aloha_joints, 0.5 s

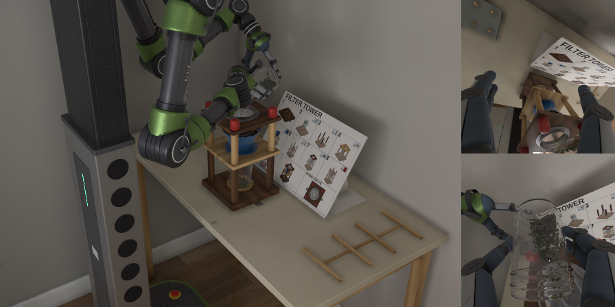R joints -24 -28 125 77 -32 55, 442 -1 395, 83 34 -44, 10 -87 -49, 71, tips 0 -43 145, 12 44 146, -12 45 146. L joints 4 13 101 48 -95 118, 561 148 345, 5 -16 -99, 31 -94 17, 126, tips 0 75 145, 12 -74 147, -12 -74 147. Torso joints 824. Base. Camera -596 -1386 1170, 48 71 -52, 83 -56 0
[0.066, 0.223, 1.768, 0.839, -1.663, 2.056, 1.00, 0.000, 0.075, 0.145, 0.012, -0.074, 0.147, -0.012, -0.074, 0.147, -0.423, -0.495, 2.178, 1.348, -0.554, 0.965, 0.56, 0.000, -0.043, 0.145, 0.012, 0.044, 0.146, -0.012, 0.045, 0.146, 0.824, 0.000, 0.000, 0.000]

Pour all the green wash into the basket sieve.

[0.065, 0.223, 1.768, 0.838, -1.663, 2.055, 1.00, 0.000, 0.076, 0.145, 0.012, -0.074, 0.147, -0.012, -0.074, 0.147, -0.499, -0.567, 2.095, 1.992, -0.530, 0.049, 0.44, 0.000, -0.010, 0.137, 0.012, 0.016, 0.141, -0.012, 0.016, 0.141, 0.824, 0.000, 0.000, 0.000]
